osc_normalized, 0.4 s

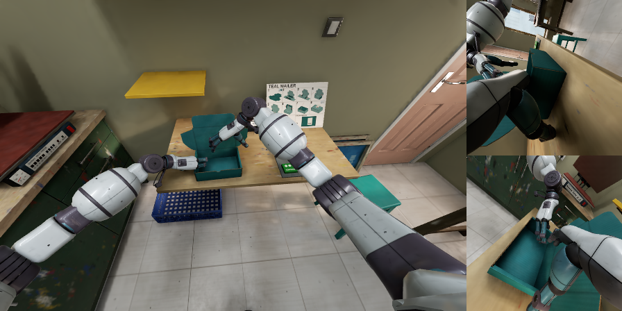R 751 -31 926, 13 -4 -99, -4 100 -5, 119, tips 22 -28 145, 30 145 143, 5 147 143. L 742 165 830, 68 -13 -72, 6 99 -12, 79, tips 21 -8 153, 30 -108 155, 6 -108 155. Base. Head -4 47. Camera 169 -5 1489, 68 -5 -73, -7 -100 0

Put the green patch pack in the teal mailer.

[-0.096, -0.593, -0.033, 0.058, -0.006, -0.012, -1.00, 0.002, -0.039, -0.020, 0.000, 0.020, 0.007, 0.000, -0.003, 0.024, -0.007, -0.057, 0.144, 0.128, 0.144, 0.112, -0.34, 0.000, 0.000, 0.000, 0.000, 0.000, 0.000, 0.000, 0.000, 0.000, 0.000, 0.000, 0.000, 0.000, 0.000]
